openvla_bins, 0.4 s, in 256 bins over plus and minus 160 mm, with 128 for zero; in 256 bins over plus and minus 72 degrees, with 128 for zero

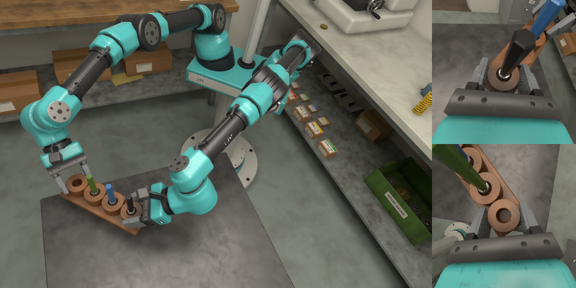R -374 104 788, 33 90 28, -78 42 -46, 55. L -221 175 760, -94 28 21, -11 -80 59, 55. Camera 836, 15 -60 -79

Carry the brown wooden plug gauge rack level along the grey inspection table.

130 128 128 128 128 128 123 130 129 128 128 128 128 123
